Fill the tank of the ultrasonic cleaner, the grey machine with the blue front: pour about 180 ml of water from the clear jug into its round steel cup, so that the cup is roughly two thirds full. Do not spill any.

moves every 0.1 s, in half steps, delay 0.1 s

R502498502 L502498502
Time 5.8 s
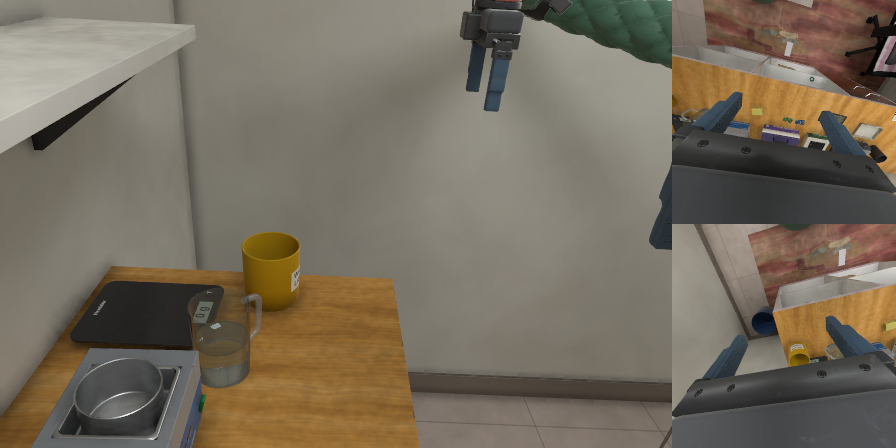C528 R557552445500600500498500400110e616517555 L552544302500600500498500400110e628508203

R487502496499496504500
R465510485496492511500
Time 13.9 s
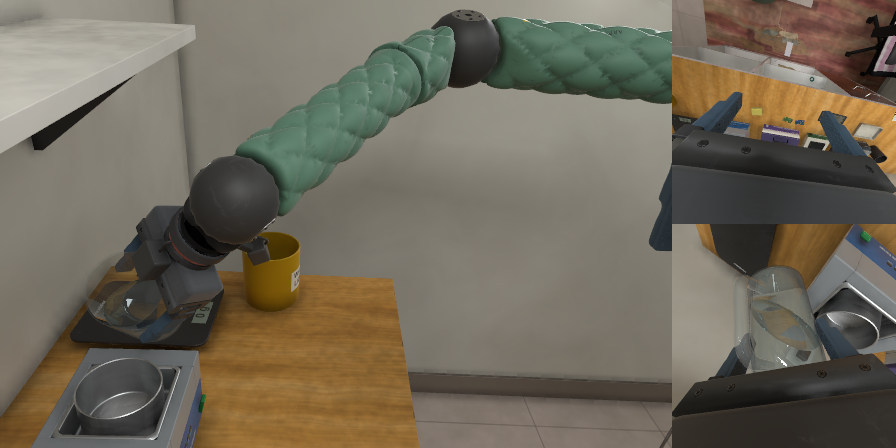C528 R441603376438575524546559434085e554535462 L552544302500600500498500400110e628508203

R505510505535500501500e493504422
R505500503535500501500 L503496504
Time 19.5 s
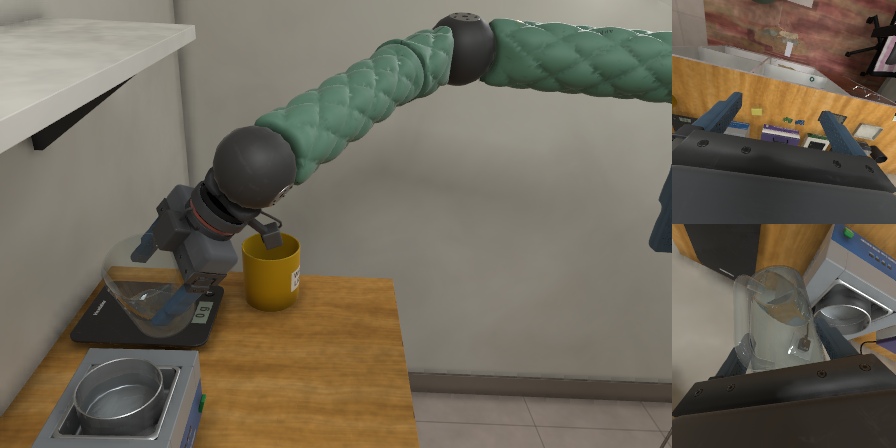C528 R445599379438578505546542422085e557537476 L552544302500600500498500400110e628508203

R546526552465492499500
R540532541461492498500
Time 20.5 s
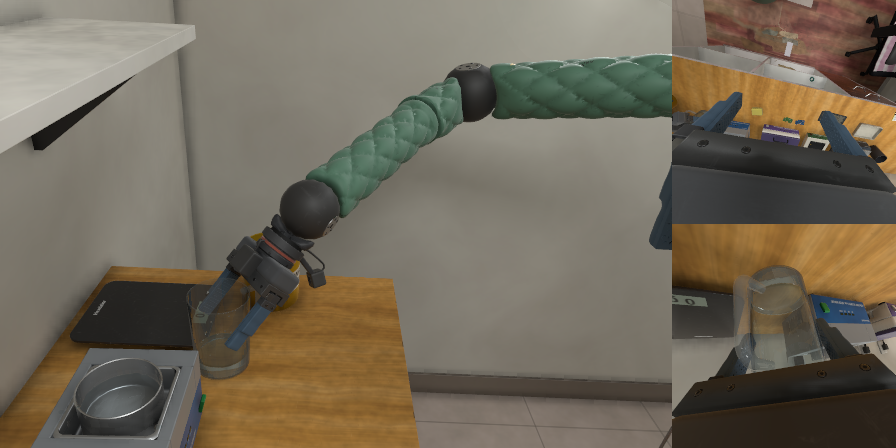C528 R461629396442571460556500417085e574563512 L552544302500600500498500400110e628508203

R502510502
R503502504
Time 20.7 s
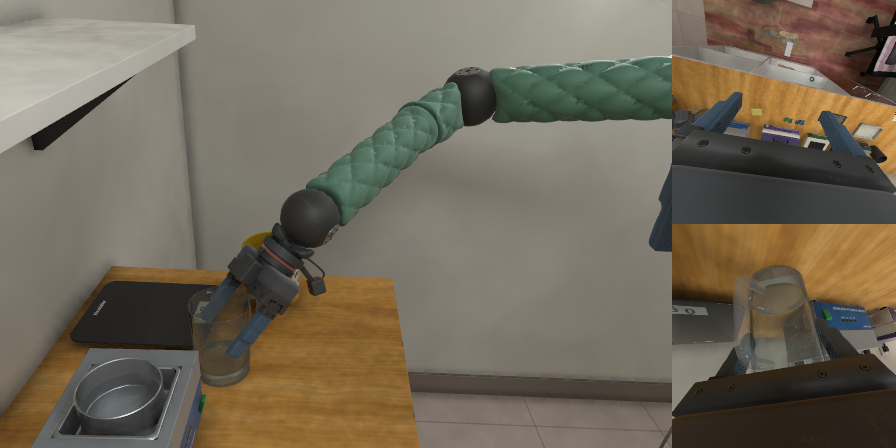C528 R461631395442571460557500418085e575565512 L552544302500600500498500400110e628508203

hold
L503496506
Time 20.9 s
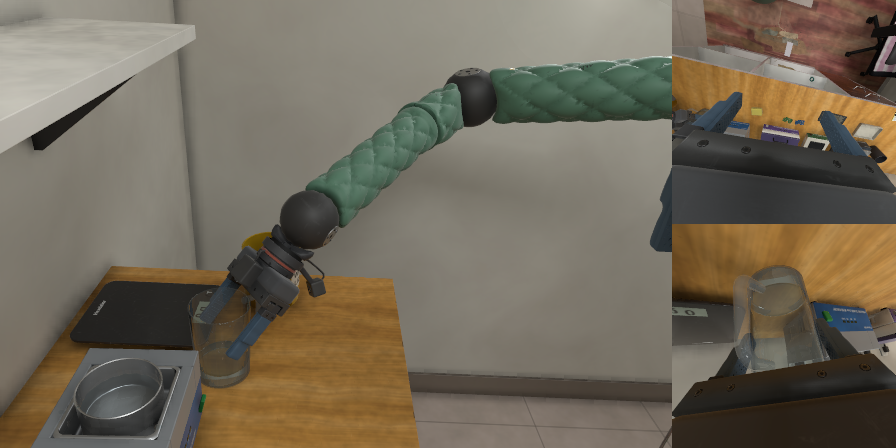C528 R461632396442571460557500418085e575566512 L552544302500600500498500400110e628508203

hold
R502496502500502500525
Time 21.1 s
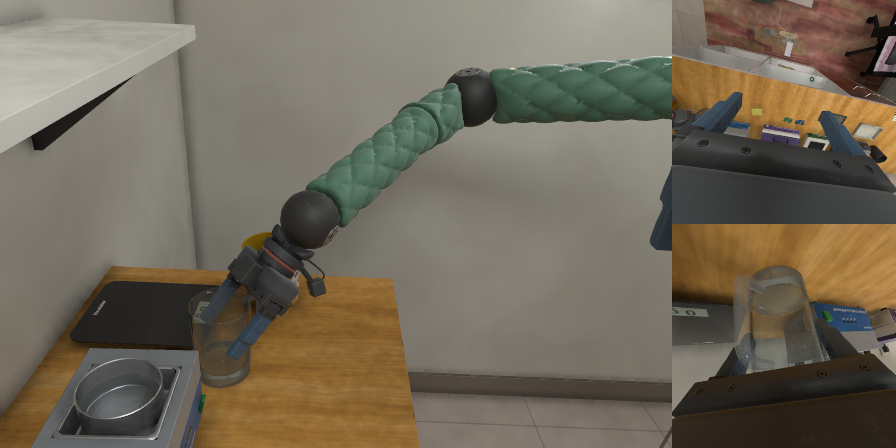C528 R461632396442571460557500418085e575566512 L552544302500600500498500400110e628508203

hold
R502496502500500500500
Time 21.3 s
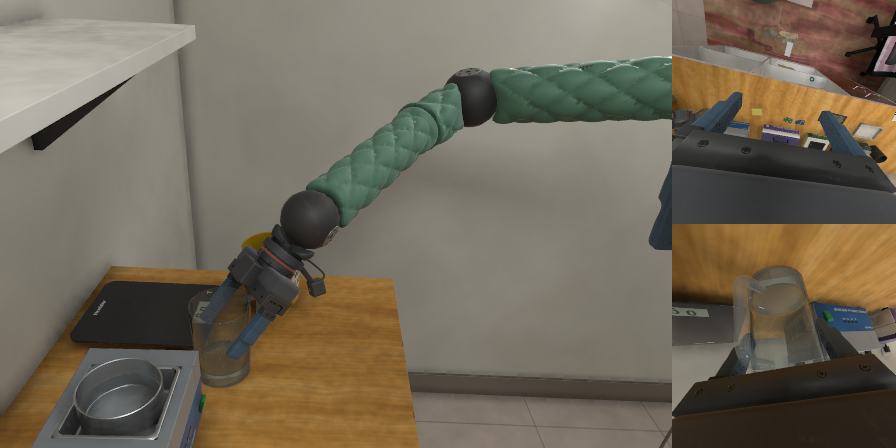C528 R461632396441571461556500417085e575566512 L552544302500600500498500400110e628508203

hold
hold
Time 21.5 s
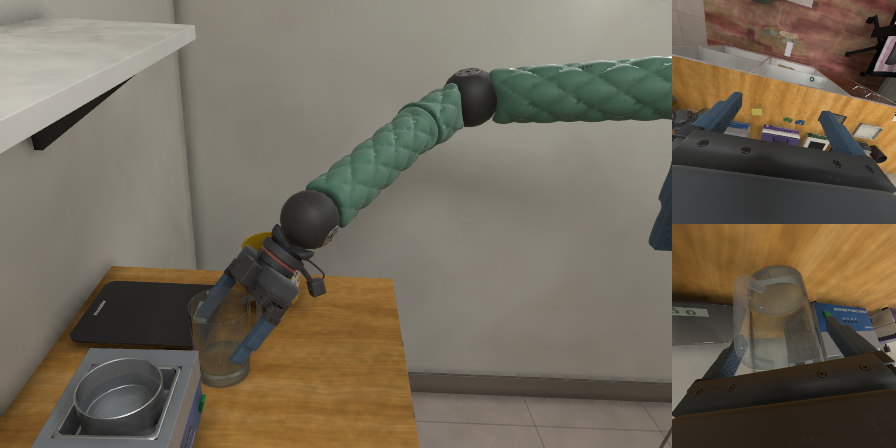C528 R461632396442571460556500417110e575566512 L552544302500600500498500400110e628508203

R504498501
R511490506
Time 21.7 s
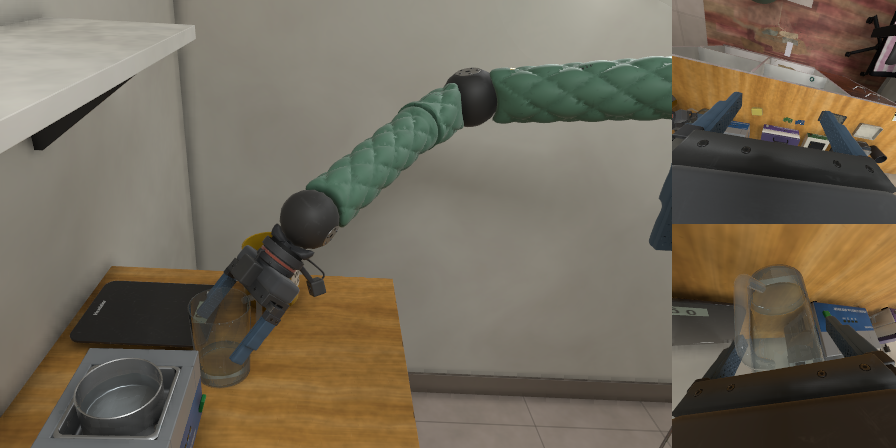C528 R461632396442571460556500417110e575566512 L552544302500600500498500400110e628508203

R522474515
R534456523
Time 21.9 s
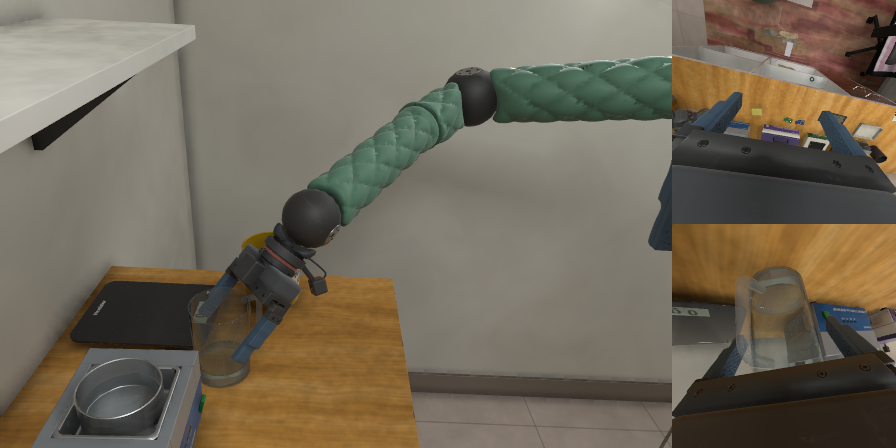C528 R462631396441571461556500417110e575565512 L552544302500600500498500400110e628508203

R545444530e515474532
R552434535e520468540
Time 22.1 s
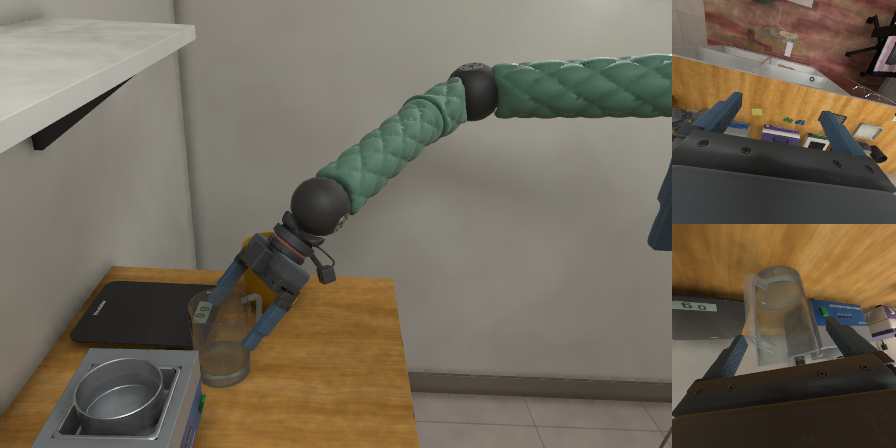C528 R466626399441571461556500417110e577564516 L552544302500600500498500400110e628508203

R556426538e527466547
R558426538e529470544
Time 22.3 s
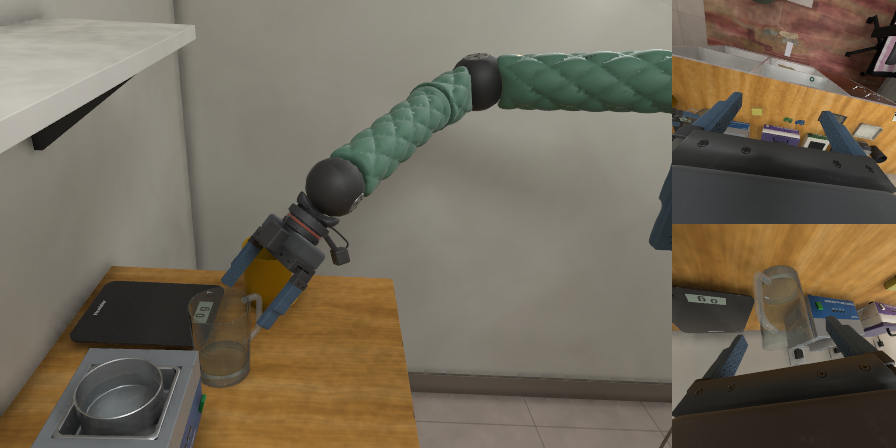C528 R470621402441571461556500417110e580560522 L552544302500600500498500400110e628508203

R556424538e531464546
R554430535
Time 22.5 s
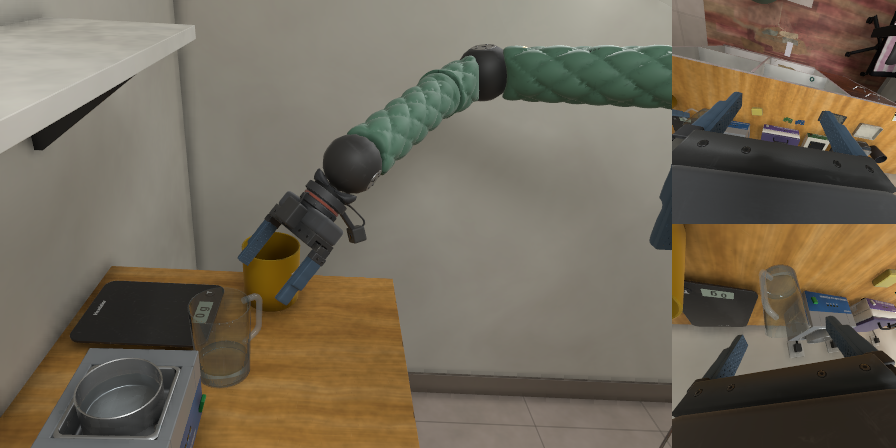C528 R477611406441571460556500417110e584556528 L552544302500600500498500400110e628508203

R550430535
R543436532 L502496502
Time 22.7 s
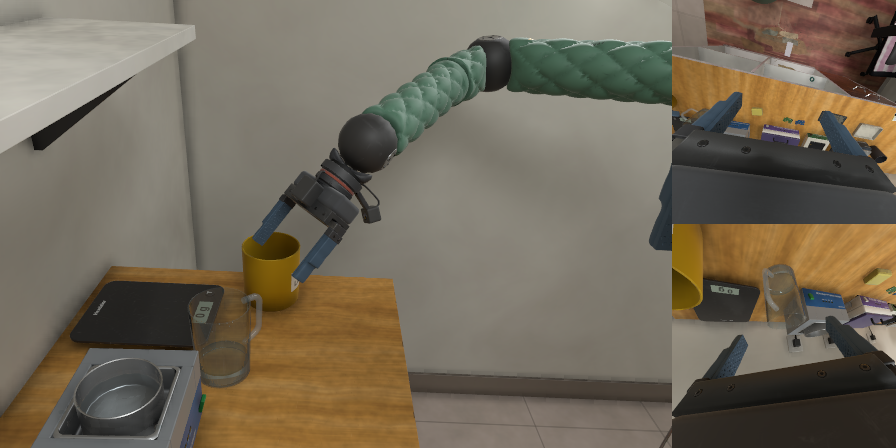C528 R483604410441571461556500417110e588552533 L552544302500600500498500400110e628508203

R536446525
R525462517
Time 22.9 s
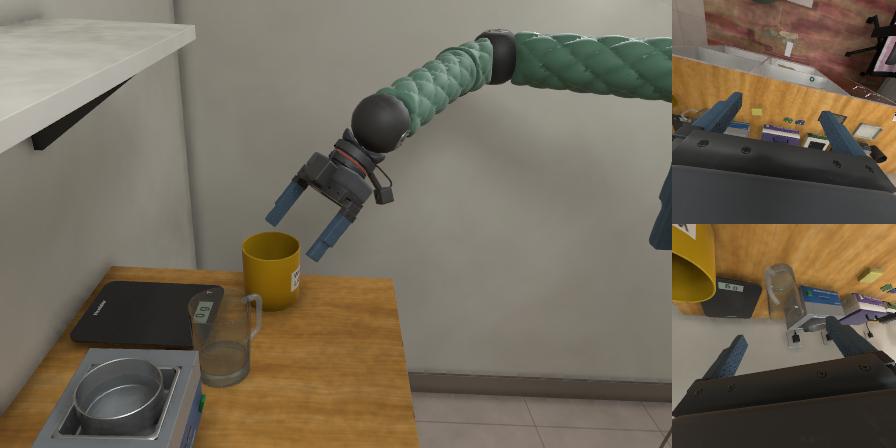C528 R487597413441571461556500417110e592549537 L552544302500600500498500400110e628508203

R513482508
hold
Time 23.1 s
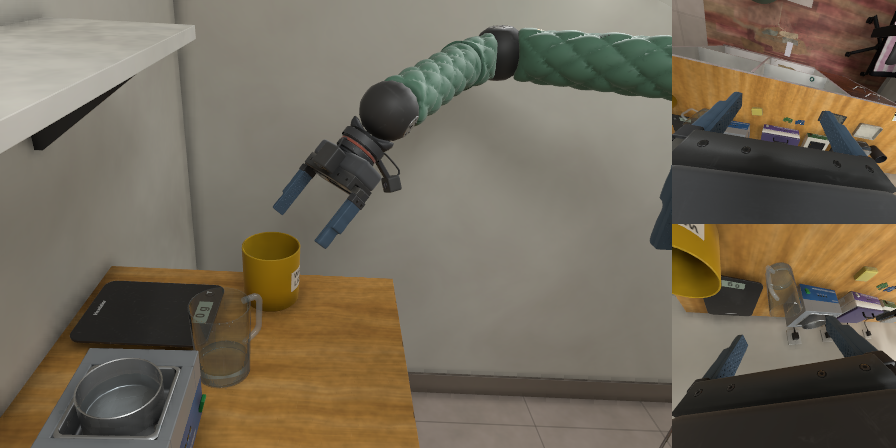C528 R489594414441571460556500417110e594547540 L552544302500600500498500400110e628508203

hold
hold
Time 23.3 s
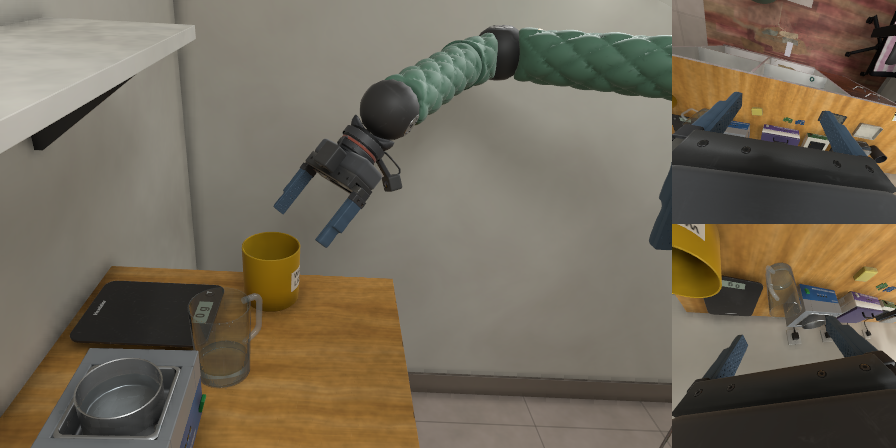C528 R489594414441571460556500417110e594547540 L552544302500600500498500400110e628508203

hold
hold
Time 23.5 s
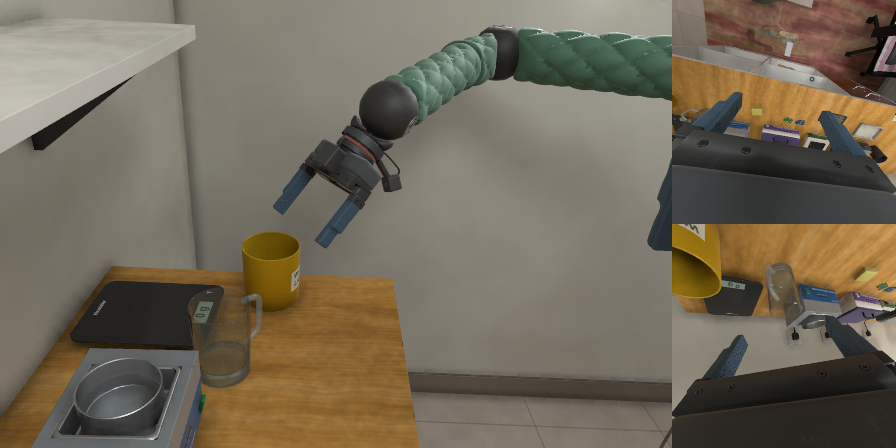C528 R489594414442571460556500417110e594547540 L552544302500600500498500400110e628508203

R503496504
hold
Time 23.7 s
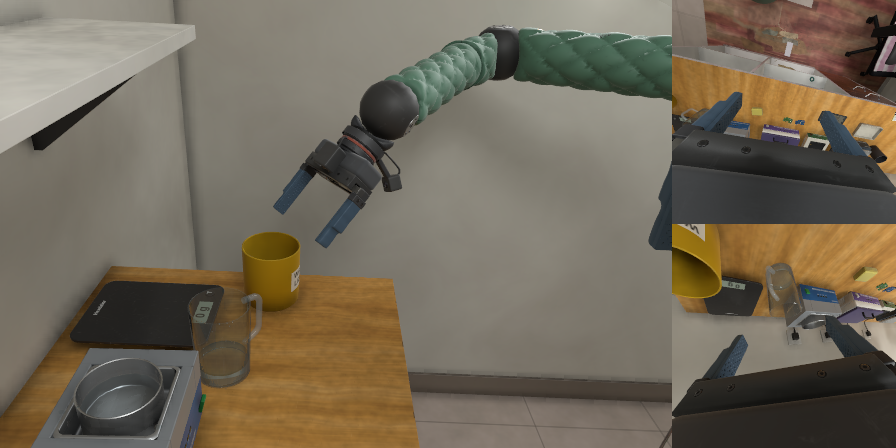C528 R489594414442571460556500417110e594547540 L552544302500600500498500400110e628508203

hold
hold
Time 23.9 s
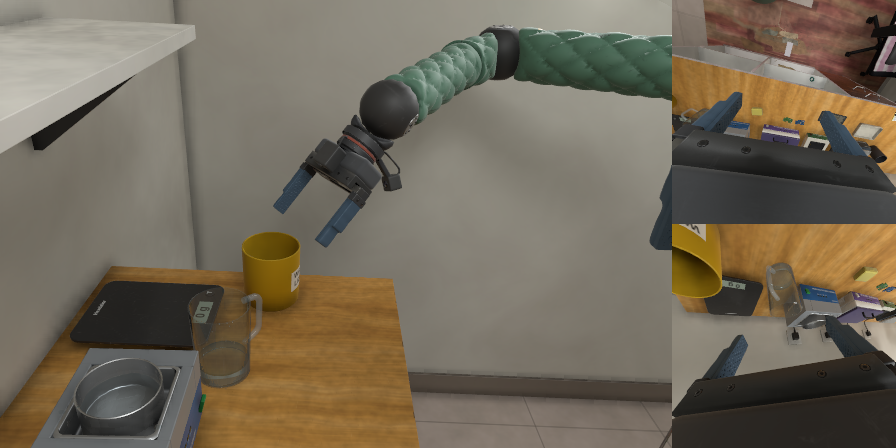C528 R489594415442571460556500417110e594547540 L552544302500600500498500400110e628508203

hold
hold
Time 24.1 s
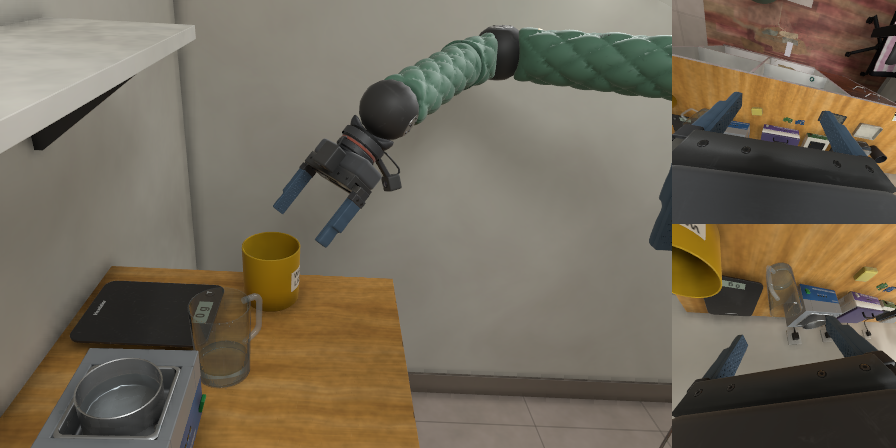C528 R489594415442571460556500417110e594547540 L552544302500600500498500400110e628508203

hold
hold
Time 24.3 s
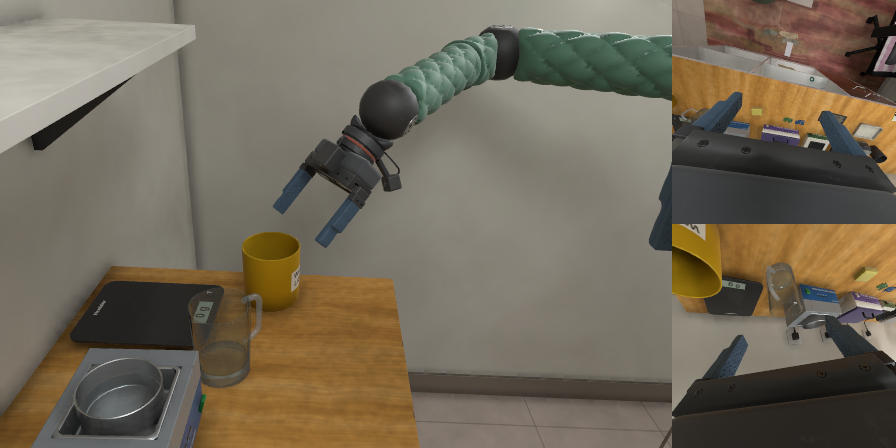C528 R489594415442571460556500417110e594547540 L552544302500600500498500400110e628508203

hold
hold
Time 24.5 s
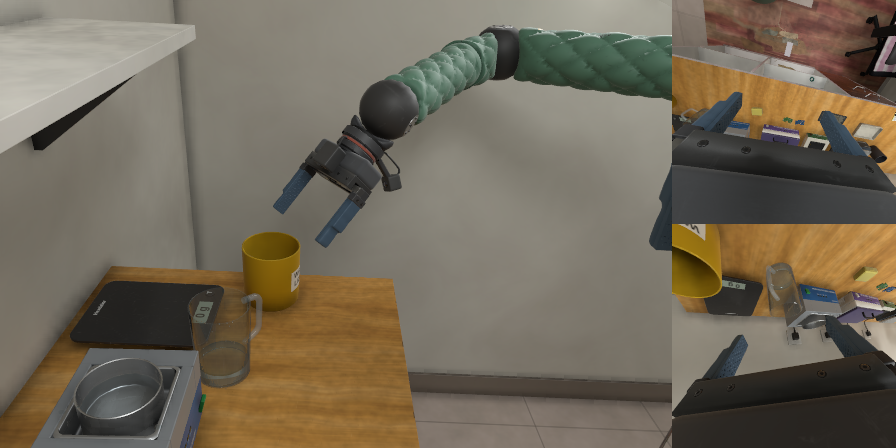C528 R489594415442571460556500417110e594547540 L552544302500600500498500400110e628508203

hold
hold
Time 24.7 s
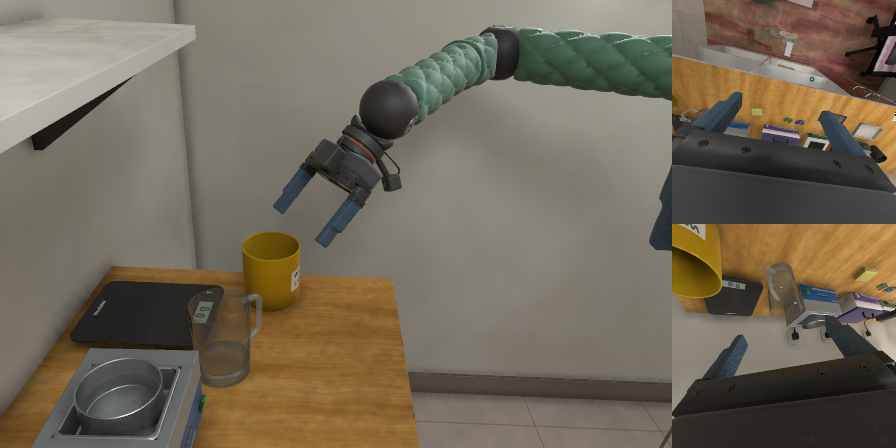C528 R489594415442571460556500417110e594547540 L552544302500600500498500400110e628508203

hold
hold
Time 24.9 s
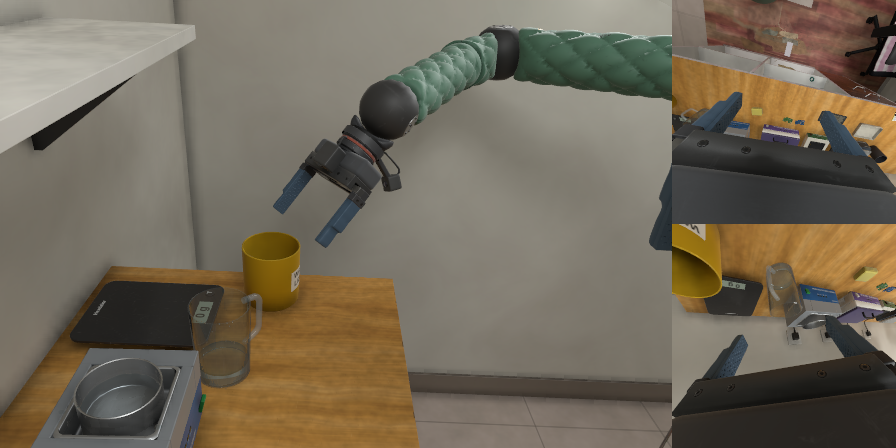C528 R489594415442571460556500417110e594547540 L552544302500600500498500400110e628508203

hold
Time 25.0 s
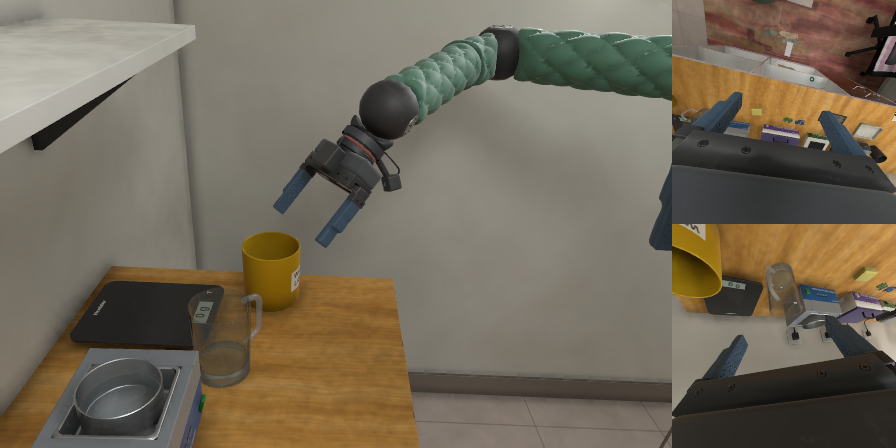C528 R489594415442571460556500417110e594547540 L552544302500600500498500400110e628508203

hold
hold
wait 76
done
